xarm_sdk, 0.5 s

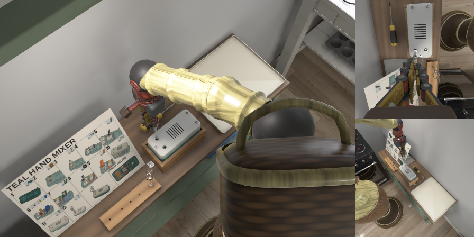R 470 255 305, 1 1 -100, -93 -38 -1, 2. Base. Camera -38 339 1439, 39 -13 -91, -33 -94 -1
arm.set_servo_cartesian([470.0, 254.7, 305.2, -179.6, 0.1, -67.8])
arm.set_gripper_position(13)
base.move(0.0, 0.0, 0.0)

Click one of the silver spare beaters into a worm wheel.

arm.set_servo_cartesian([464.3, 251.7, 293.8, -179.5, 0.2, -67.8])
arm.set_gripper_position(1)
base.move(-0.1, -0.1, 0.0)
